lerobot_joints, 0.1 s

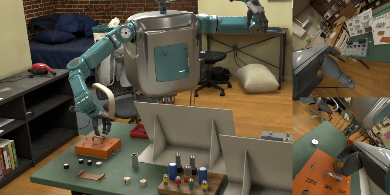R joints 16 63 -22 73 96 -98 -128, 299 -475 75, 0 0 -100, -52 86 0, 31, tips 16 24 124, 24 69 125, 6 70 125. L joints 82 58 -29 119 76 -115 45, 415 315 492, 0 0 -100, -100 0 0, 96, tips 15 12 123, 21 -106 124, 4 -106 125. Torso joints 388. Base. Camera 1996 -953 807, -88 37 -31, 41 91 -6
{"right_j1.pos": 16.3, "right_j2.pos": 63.2, "right_j3.pos": -22.0, "right_j4.pos": 73.3, "right_j5.pos": 95.9, "right_j6.pos": -98.3, "right_j7.pos": -128.3, "right_grip.pos": 32, "right_thumb_x.pos": 15.6, "right_thumb_y.pos": 23.7, "right_thumb_z.pos": 124.3, "right_index_x.pos": 24.2, "right_index_y.pos": 69.2, "right_index_z.pos": 125.1, "right_middle_x.pos": 6.3, "right_middle_y.pos": 69.7, "right_middle_z.pos": 125.1, "left_j1.pos": 81.8, "left_j2.pos": 58.1, "left_j3.pos": -28.7, "left_j4.pos": 119.2, "left_j5.pos": 75.9, "left_j6.pos": -115.3, "left_j7.pos": 44.6, "left_grip.pos": 100, "left_thumb_x.pos": 15.2, "left_thumb_y.pos": 12.0, "left_thumb_z.pos": 123.1, "left_index_x.pos": 21.2, "left_index_y.pos": -105.7, "left_index_z.pos": 124.2, "left_middle_x.pos": 4.1, "left_middle_y.pos": -106.2, "left_middle_z.pos": 125.3, "t1.pos": 388.1, "forward.pos": 0.0, "left.pos": 0.0, "turn_left.pos": 0.0}

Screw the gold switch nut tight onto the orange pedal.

{"right_j1.pos": 22.2, "right_j2.pos": 60.3, "right_j3.pos": -27.4, "right_j4.pos": 71.8, "right_j5.pos": 88.8, "right_j6.pos": -103.9, "right_j7.pos": -137.7, "right_grip.pos": 32, "right_thumb_x.pos": 15.7, "right_thumb_y.pos": 23.4, "right_thumb_z.pos": 124.3, "right_index_x.pos": 24.2, "right_index_y.pos": 69.3, "right_index_z.pos": 125.1, "right_middle_x.pos": 6.3, "right_middle_y.pos": 69.8, "right_middle_z.pos": 125.1, "left_j1.pos": 81.8, "left_j2.pos": 58.1, "left_j3.pos": -28.6, "left_j4.pos": 119.3, "left_j5.pos": 76.0, "left_j6.pos": -115.3, "left_j7.pos": 44.7, "left_grip.pos": 100, "left_thumb_x.pos": 15.2, "left_thumb_y.pos": 12.0, "left_thumb_z.pos": 123.1, "left_index_x.pos": 21.2, "left_index_y.pos": -105.7, "left_index_z.pos": 124.2, "left_middle_x.pos": 4.1, "left_middle_y.pos": -106.2, "left_middle_z.pos": 125.3, "t1.pos": 388.1, "forward.pos": 0.1, "left.pos": 0.0, "turn_left.pos": 0.0}
